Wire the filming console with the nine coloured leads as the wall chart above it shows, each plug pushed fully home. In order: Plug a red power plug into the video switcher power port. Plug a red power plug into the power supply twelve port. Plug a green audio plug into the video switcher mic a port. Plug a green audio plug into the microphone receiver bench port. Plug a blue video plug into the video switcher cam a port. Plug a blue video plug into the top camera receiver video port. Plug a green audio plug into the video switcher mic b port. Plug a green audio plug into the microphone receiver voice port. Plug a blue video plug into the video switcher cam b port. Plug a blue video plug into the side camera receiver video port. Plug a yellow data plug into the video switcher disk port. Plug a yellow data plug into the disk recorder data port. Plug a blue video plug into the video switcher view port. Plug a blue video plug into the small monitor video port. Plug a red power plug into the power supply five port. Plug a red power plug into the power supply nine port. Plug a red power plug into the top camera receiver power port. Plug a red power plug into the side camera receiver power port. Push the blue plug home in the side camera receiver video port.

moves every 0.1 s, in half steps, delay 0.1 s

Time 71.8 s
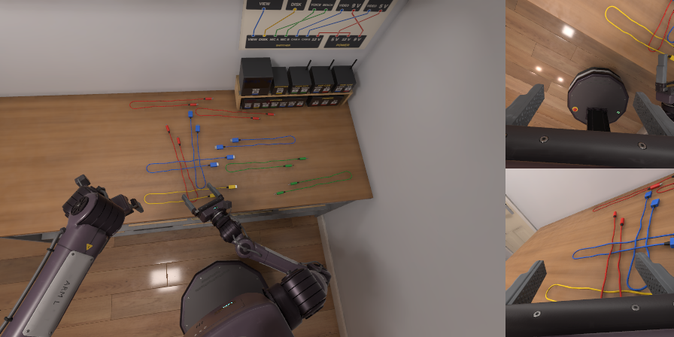C570 R469759318437520575574545549110e583751235 L424703282500600500586500552110e415627206

R488516479485508504500
R491512482488508504500
R492510483490506503500
R494508487493504501500
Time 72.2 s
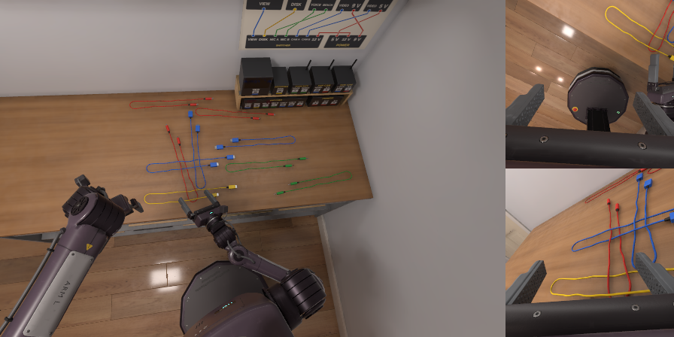C570 R467762315441526576575552540110e577754229 L423702282500600500586500552110e415627206

R497502492
R499500496498502501500
hold
hold
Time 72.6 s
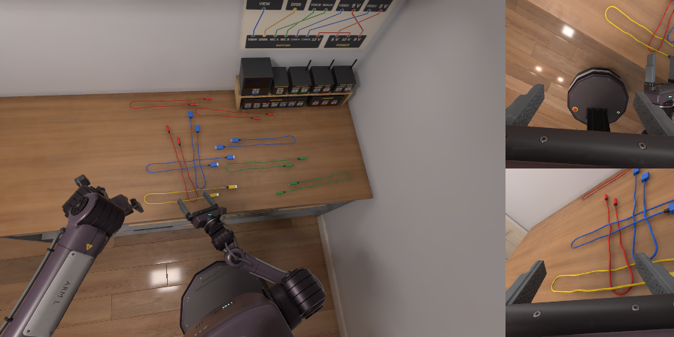C570 R466763314442527577576553538110e576754228 L423703282500600500586500552110e415627206

hold
hold
hold
R500496497
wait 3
B501498497
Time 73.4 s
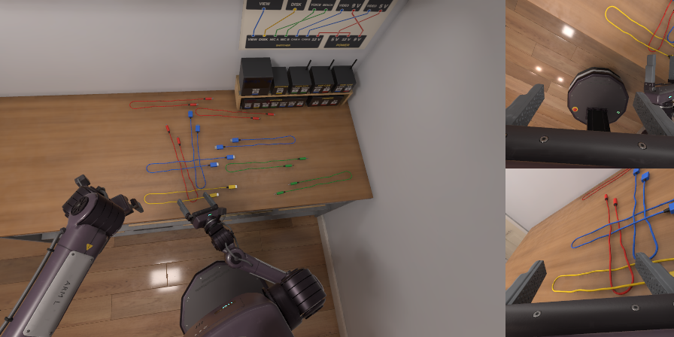C570 R466762313442527577576553538110e576754228 L423703282500600500586500552110e415627206

B505493489
R503500500 B510485477
B514477465
B518471454
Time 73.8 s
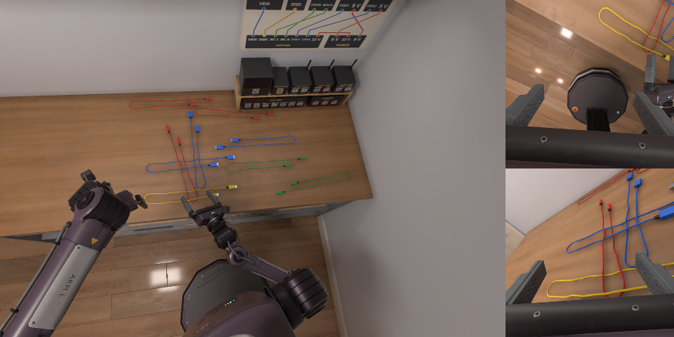C570 R474762320446527580578553535110e581754230 L429702290501600500588499547110e420627218

B521465446
B523460438
B525455432
B527452427
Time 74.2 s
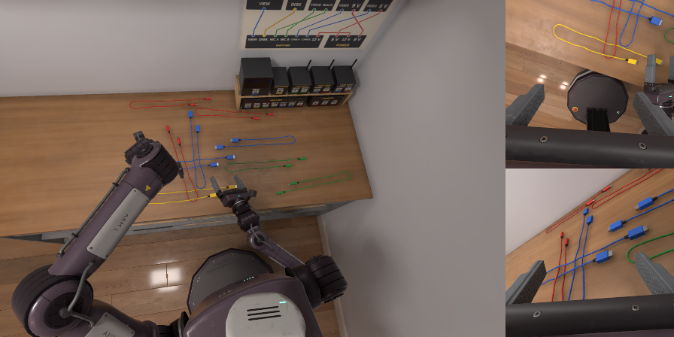C570 R508762341461527588582553520110e598754234 L458703319500600500595500531110e437627252

B528450424
B528450424
B528451424
B527452426
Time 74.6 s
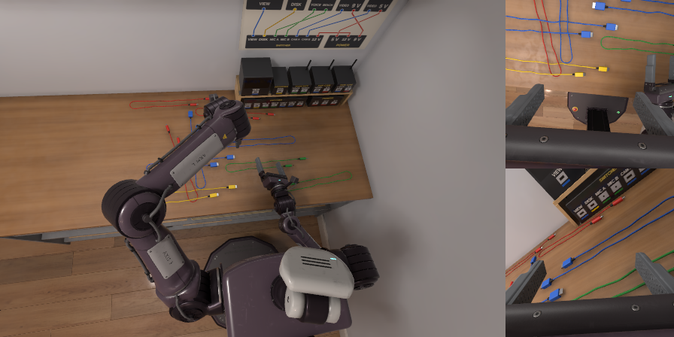C570 R557763359482527594585553501110e619754234 L504703350500600500600500509110e467627289

B525455431
B524459437
B521464444
B518470454
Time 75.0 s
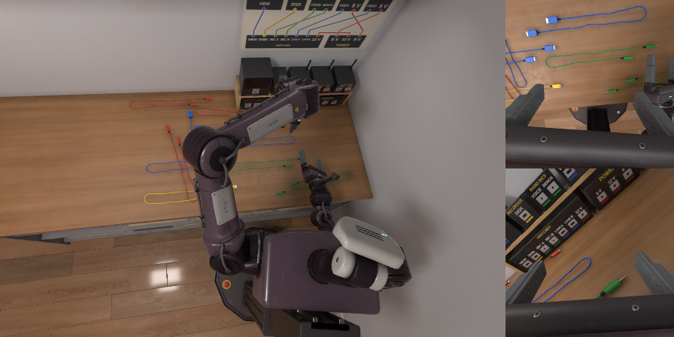C570 R602762365501527596583553484110e637754230 L549702366500600500599500488110e499627314

B514477464
B510484474
B505491486
hold
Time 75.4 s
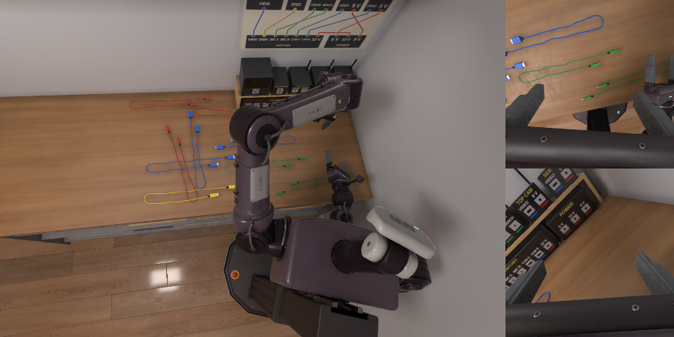C570 R625762364511527596581553475110e644754227 L572703371500600500598500478110e513627322

hold
hold
hold
hold
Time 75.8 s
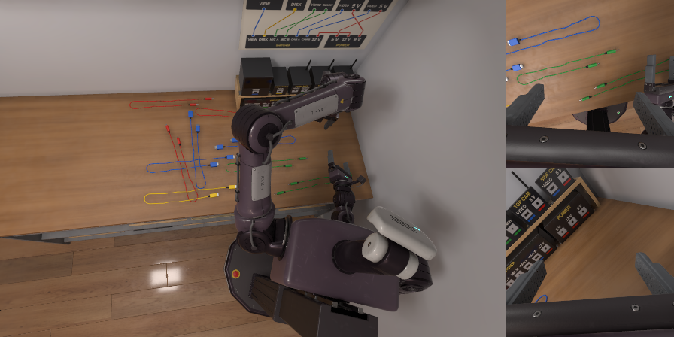C570 R625762364511527596581553475110e644754227 L571702371500600500598500478110e513627322

hold
hold
hold
hold
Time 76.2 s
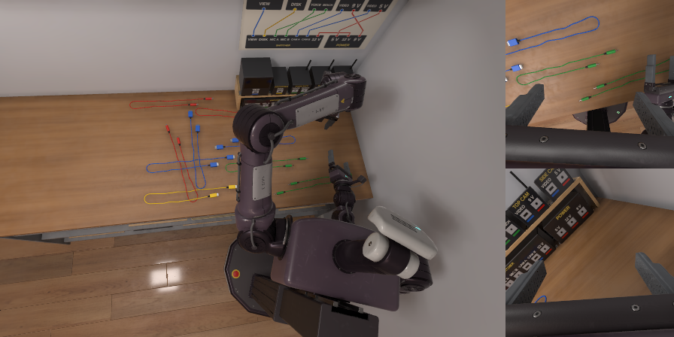C570 R625762364511527596581553475110e644754227 L572703371500600500597500478110e513627322

hold
L488494504505506496460
L474494513508512494460
L464518526513518490460
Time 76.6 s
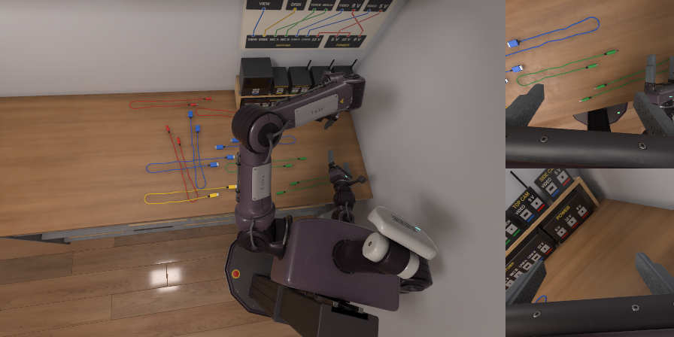C570 R625762364511527596581553475110e644754227 L570702372502600502597499475110e509627321

L461546538516522488500
L459562545516524485500e426550523
L457566549516524485500e420566528
L457566549518524484500e422572524
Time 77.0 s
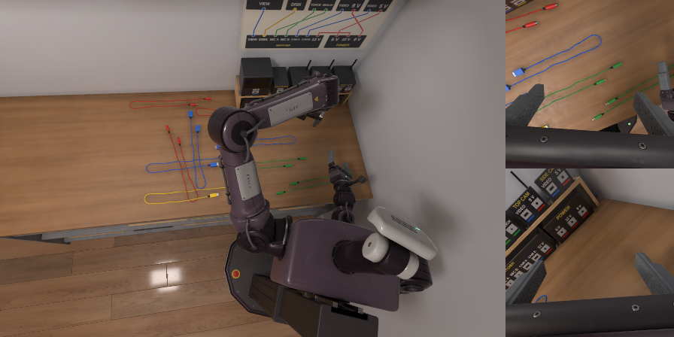C570 R625762364511527596581553475110e644754227 L562713381512599512591493458110e493637325

L459566548519526485460e426576516
L458566546519526485460e434574507
L458566546519526485460e440574502
L459564545519524485460e446572497
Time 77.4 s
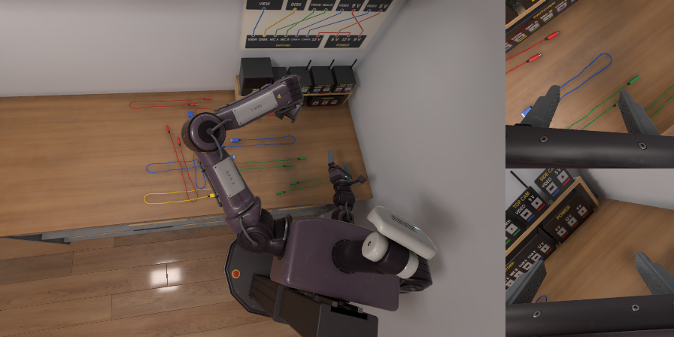C570 R625762364511527596581553475110e644754227 L552728392527594521579490440068e477653327

L459564545516524485500e456570496
L459564545516526485500e465562495
L459564545519526485500e472554494
L459564545519526485500e480556498
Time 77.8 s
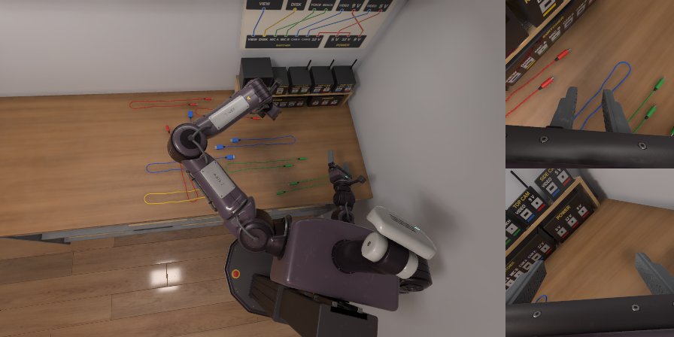C570 R625762364511527596581553475110e644754227 L543743403542587525565491425030e469667325

L461562544519524485500
L462564543518524484500
L466564540518526484500
L476564534517524486500
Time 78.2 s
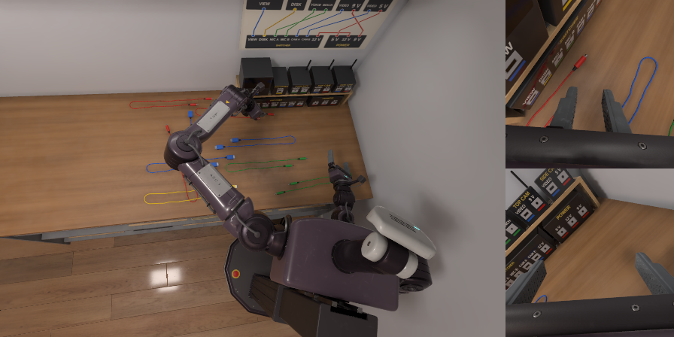C570 R625762364511527596581553475110e644754227 L534757413557578527549495413030e468677327

L487560526514520489500
L501548514509512493500
L509534505505506496500
L510516500
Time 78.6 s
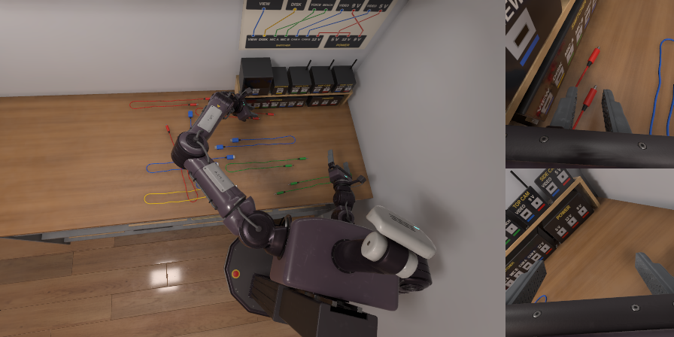C570 R625762364511527595581553475110e644754227 L531770418565571526537500407030e472685331

hold
hold
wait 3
L502496496
L502494496
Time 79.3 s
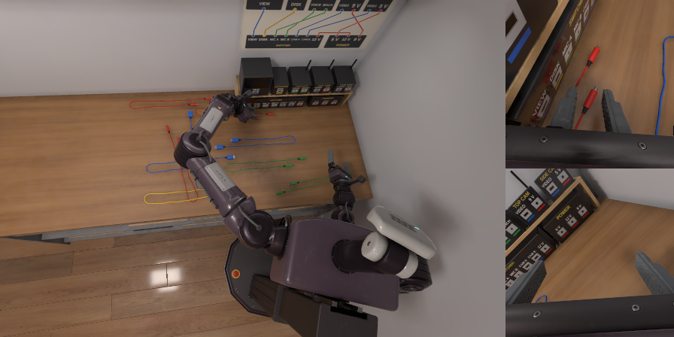C570 R625762364511527596581553475110e644754227 L532771418566571526536500407030e472685331

hold
hold
L503498498
hold
L504508499502502499500
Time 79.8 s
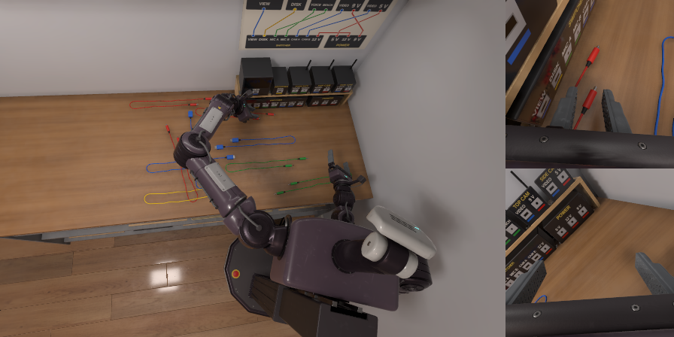C570 R625762364511527596581553475110e644754227 L532771418566571526536500407030e472685331

L510528500502504499500
L513540500
L508538501500502500500
L503530500
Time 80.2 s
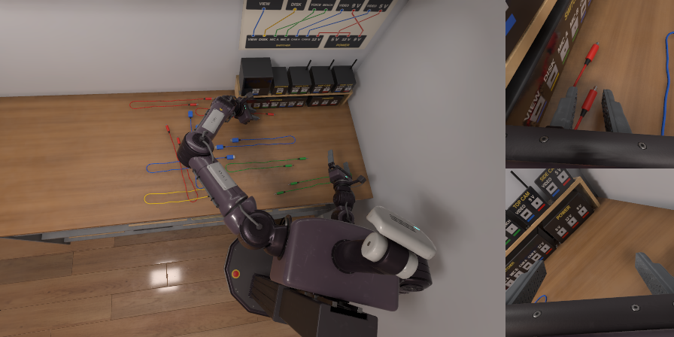C570 R625762364511527595581553475110e644754227 L534778419567570524534500406030e476689333

L502518499
L500508497
hold
hold
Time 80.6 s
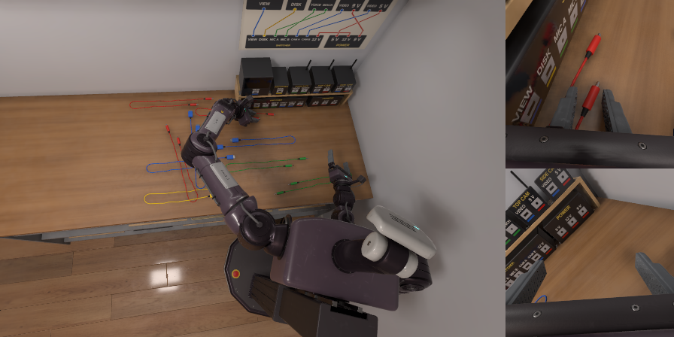C570 R625762364511527596581553475110e644754227 L534782419567570524534500406030e477691334

L502498496500500500470
hold
hold
hold
hold
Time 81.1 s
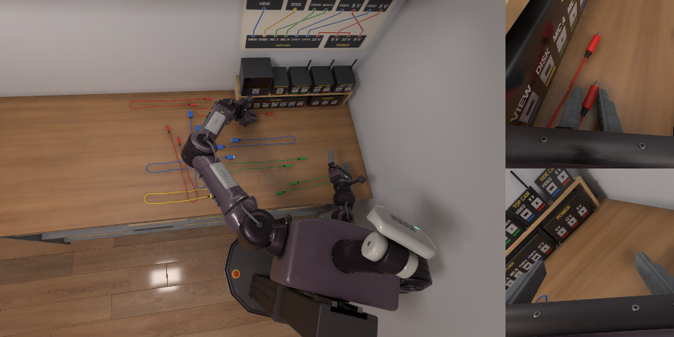C570 R625762364511527596581553475110e644754227 L534782419567570524534500406011e477691334

hold
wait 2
L500478497502498499500
L502460496503492498500e480478488
L505448496503484495500e470478478
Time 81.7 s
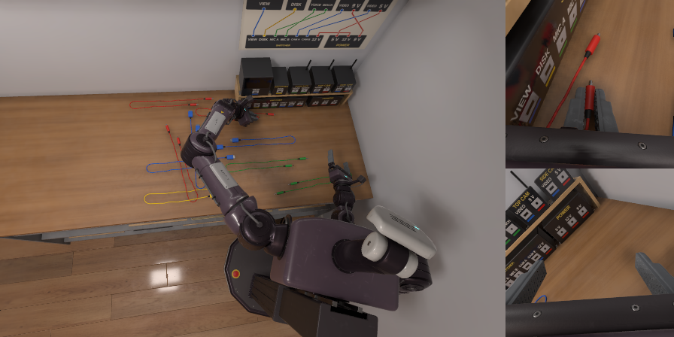C570 R625762364511527595581553475110e644754227 L534779419567570526536500407011e474689332

L509450493504478492500e465484472
L522456483506474488500
L536464474507470487500
L543476471508468488500
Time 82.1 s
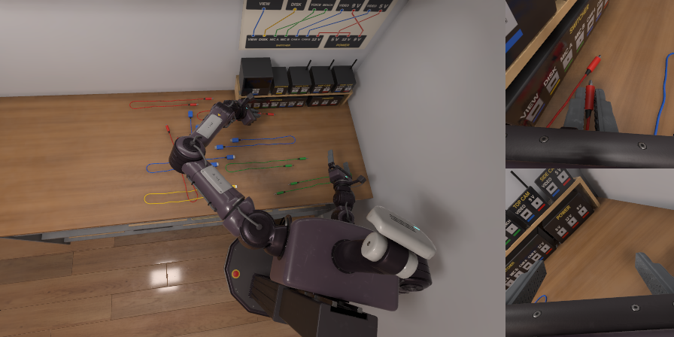C570 R625762364511527596581553475110e644754227 L537769416566564540552500414011e465687324

L549484471508468491500
L554488478507468492500
L557490485507466492500
L561492493506466495500
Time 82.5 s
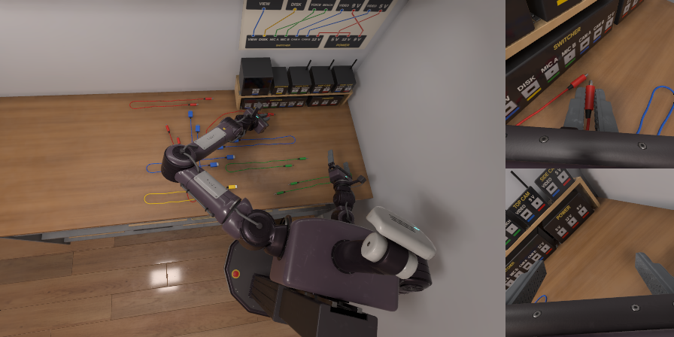C570 R625762364511527596581553475110e644754227 L548766411557557559571500430011e464689322

L562492497503466498500e537508537
L561492503502464499500
L561492506500464500500
L561494506497466502500
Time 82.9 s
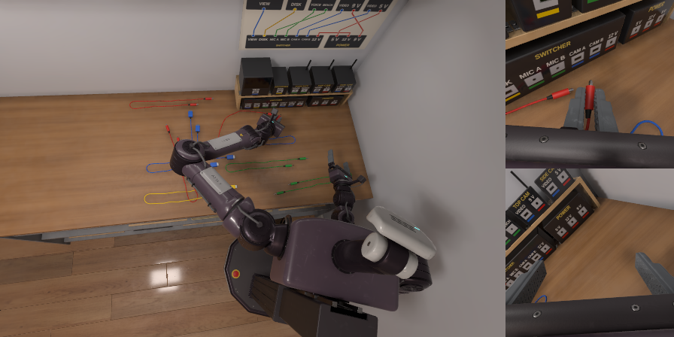C570 R625762364512527596581553475110e644754227 L561765412541555573587500451011e473692331

L558496505495466504500
L558496505492466503500
L556498506491466505500
L556502509490466503500e601536534
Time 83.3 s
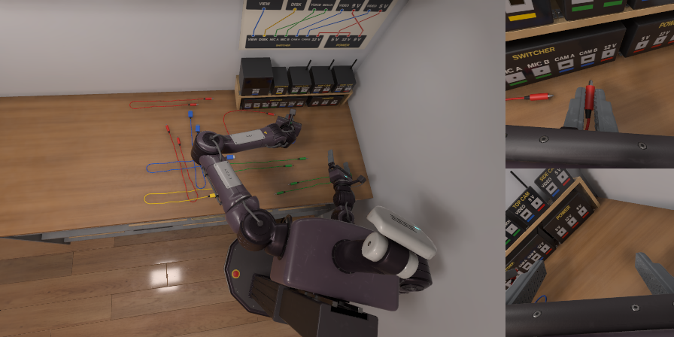C570 R625762364512527596581553475110e644754227 L574764414520559578597500475011e490698340

L553506512488468502500e608540524
L546514517486468501500e611542514
L539524523486468501500
L528534532487474500500
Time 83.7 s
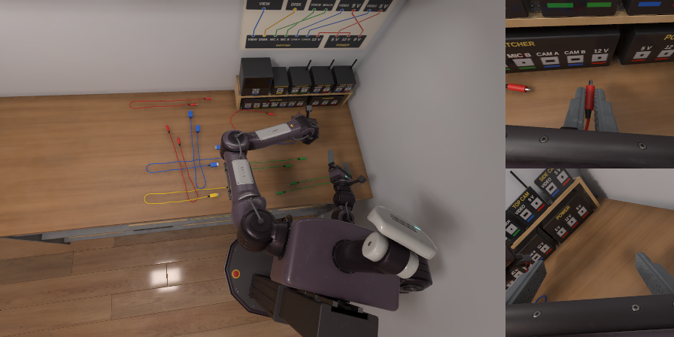C570 R625762364512527595581553475110e644754227 L585767418500566575600500500011e514706344

L518538539490482500500
L511530540
L506516536500498500500
L500506528
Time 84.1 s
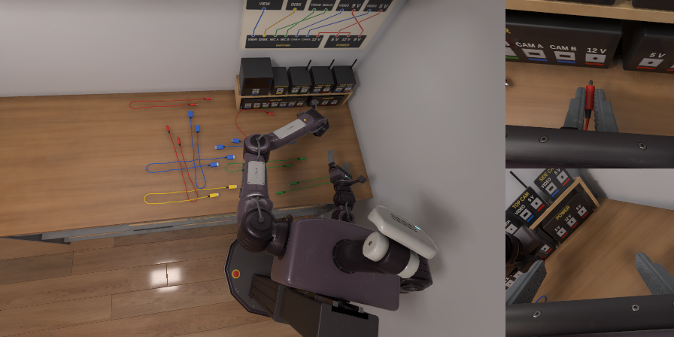C570 R625762364511527595581553475110e644754227 L589775426491571570599501512011e527708343

L497498518
L496496508
hold
hold
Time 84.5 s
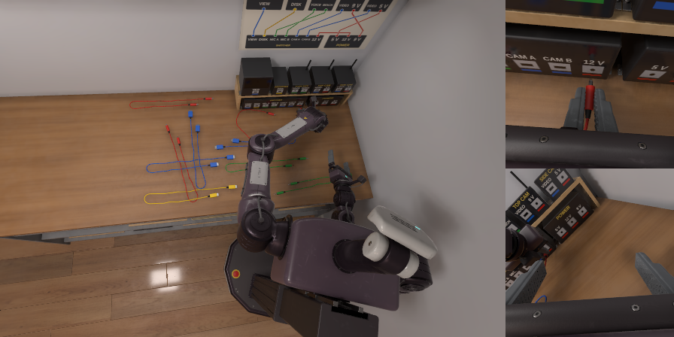C570 R625762364511527596581553475110e644754227 L589775430491571570599501512011e528708344

L499498498
hold
L500498503
L500496513
L499496518
L498498514
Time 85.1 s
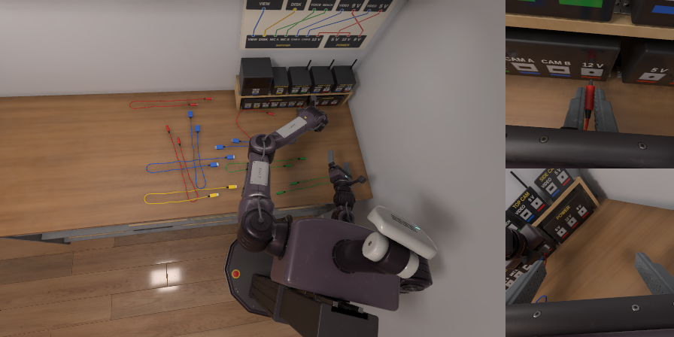C570 R625762364511527596581553475110e644754227 L589775432491571570599501512011e530707343

L499498511
L496496514
L496498521
L496500527
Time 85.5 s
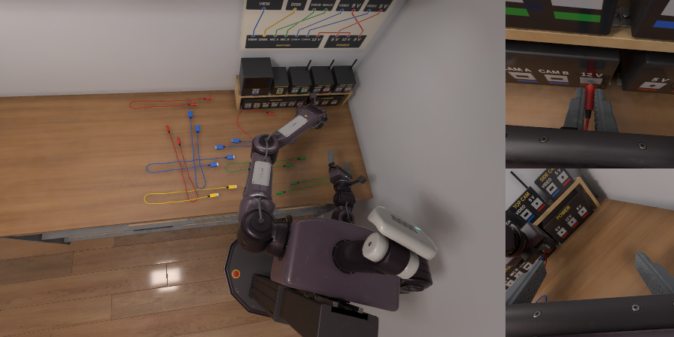C570 R625762364511527596581553475110e644754227 L589775434491571570599501512011e532707343

L496500527
L496500524
L497498512
L498498501e494498502
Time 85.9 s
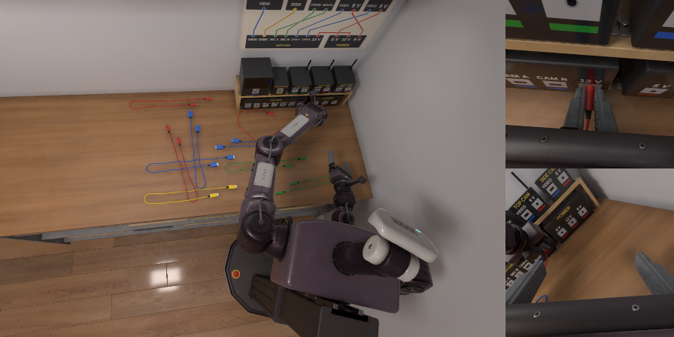C570 R625762364511527596581553475110e644754227 L589775436491572569599502512011e534706343

L498496497e490496503
hold
hold
L499496498
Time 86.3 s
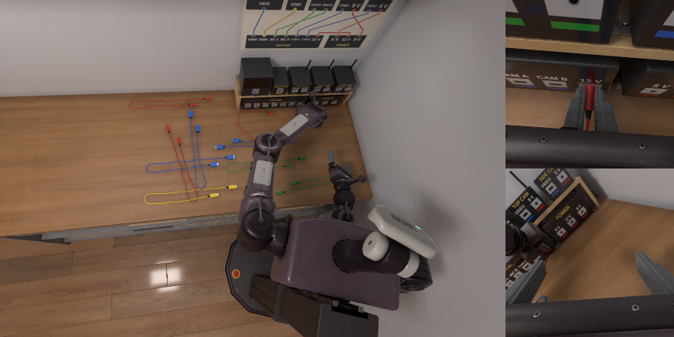C570 R625762365511527595581553475110e644754227 L589775436491571570599501512011e533706343

hold
L499496498502500499510
hold
hold
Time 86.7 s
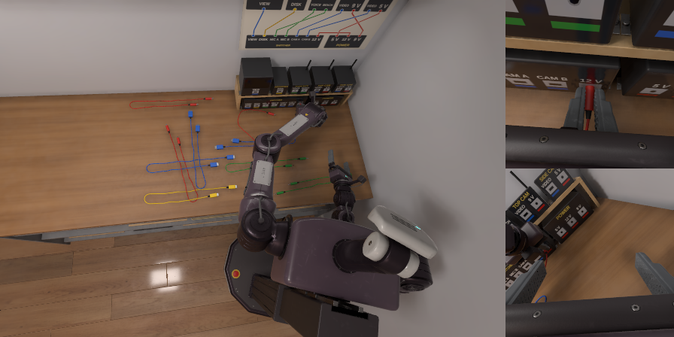C570 R625762364511527596581553475110e644754227 L589775436491571570599500512011e532706343

hold
hold
hold
hold
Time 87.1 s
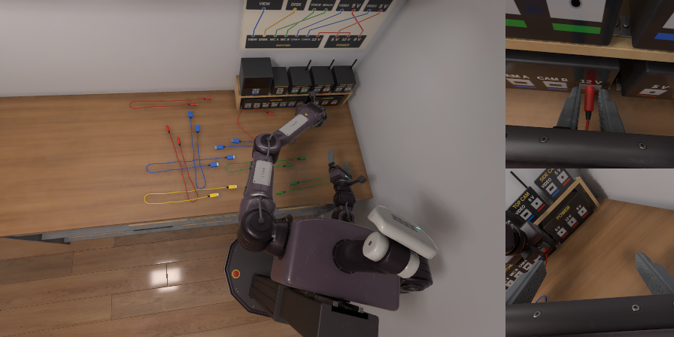C570 R625762364511527596581553475110e644754227 L589775436491571570599500512021e532706343

hold
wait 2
L496498495
hold
hold
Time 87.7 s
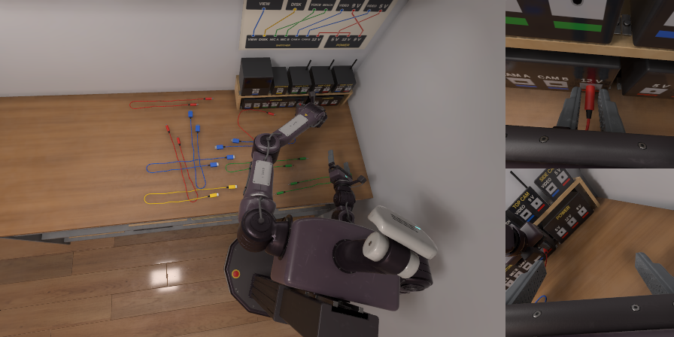C570 R625762364511527596581553475110e644754227 L589775435491571570599500512021e531706344

hold
R490488497503494495500
R479476499506488488500
R469468499508484484500 L499498498
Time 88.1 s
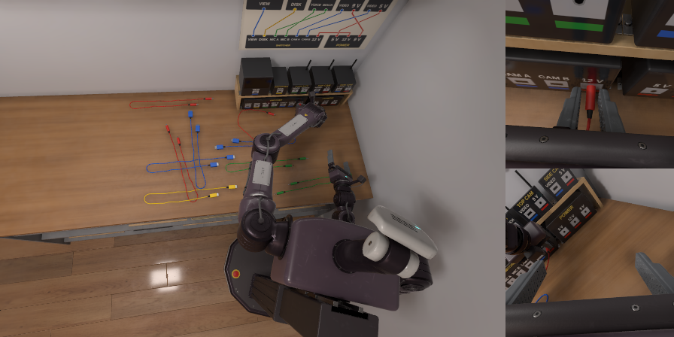C570 R623760364508525596584550480110e646753227 L589775436491571570599500512021e532706343

R463464501509478480500
R460462501511476476500
R457460501511474476500
R456458502511474476500
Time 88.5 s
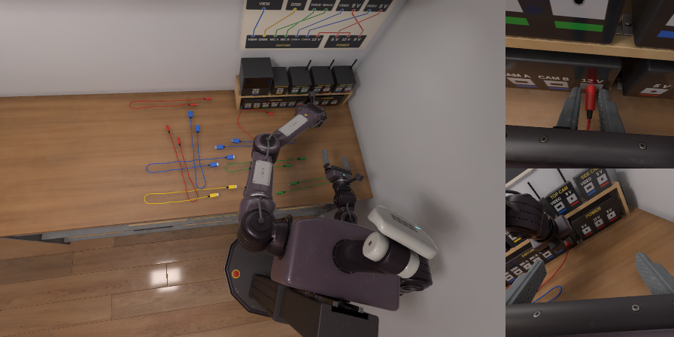C570 R614752365495517598593536499110e653752229 L589775436491571570599500512021e532706343

R457460501513474474500
R456458499513474474500
R456460499510474474500
R457462501510474477500
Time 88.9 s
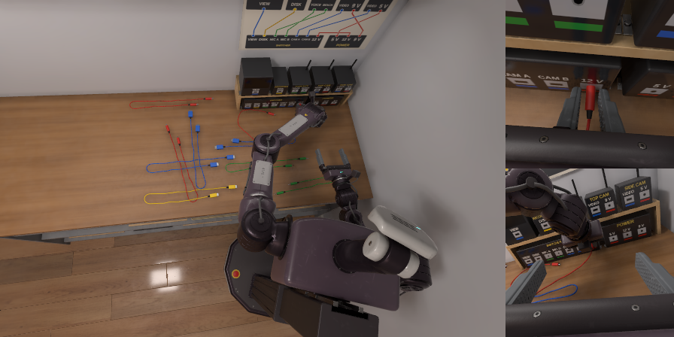C570 R605743365478511597597516520110e660750234 L589775436491571570599500512021e532706343

R460464498511476478500
R468472498508480481500
R476480499506486485500
R486488498
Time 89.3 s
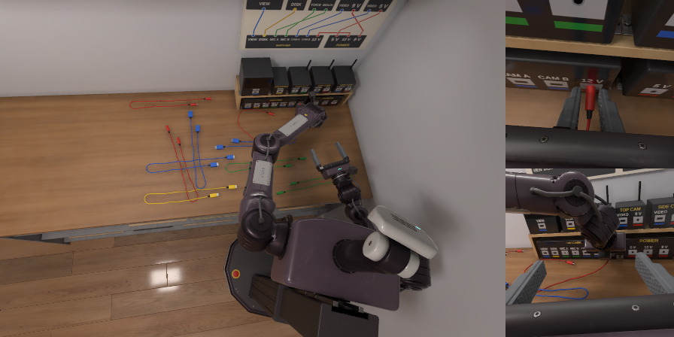C570 R598737365465509593594501535110e665749239 L589775436491571570599500512021e532706344

R493494498502498499500
R498498497500498500500
hold
hold
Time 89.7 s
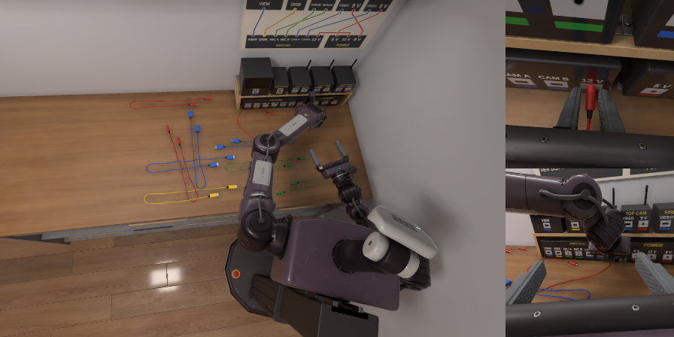C570 R597737365464509593593500536110e666749239 L589775436491571570599500512021e532706343

hold
R497498500e478512495
Re452522482
Re439524474
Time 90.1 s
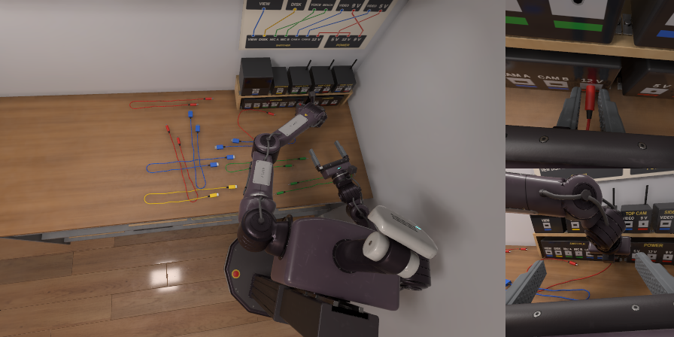C570 R597737365464509593593500536110e661751237 L589775436491571570599500512021e532706344

Re436520477
Re435518480
Re456512489
hold
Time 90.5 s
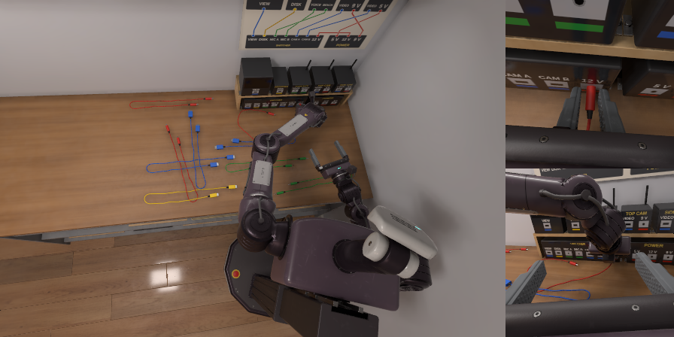C570 R597737365464509593593500536110e648754232 L589775436491571570599500512021e532706344

hold
L502486486
R500498497 L503474475498500501500
L503462465500504503500
